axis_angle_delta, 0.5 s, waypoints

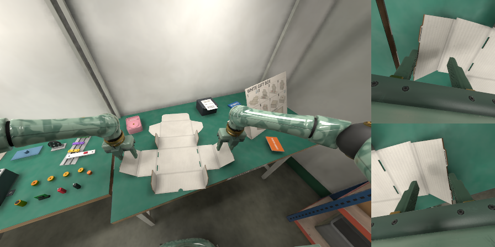R 488 -230 72, 0 7 -100, 2 -100 -7, 57. L 477 238 71, -1 -5 -100, 3 -100 5, 57. Base. Camera 150 -6 587, 71 -6 -70, -8 -100 0

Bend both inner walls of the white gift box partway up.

right position: -0.2 6.3 2.0; rotation: 0.98 0.12 0.18 1.9; gripper: 5.6
left position: 0.2 -6.4 2.0; rotation: -0.99 0.05 -0.14 2.0; gripper: 5.6
base: 0.0 0.0 0.0
